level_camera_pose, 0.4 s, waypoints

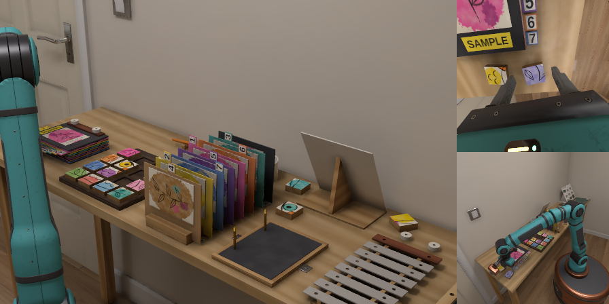R -651 756 1918, 1 100 0, -56 0 -83, 74. Camera 817, 0 40 92, 100 0 0
R337689729501600500444500417074

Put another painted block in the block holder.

R333693732500600500445500417074
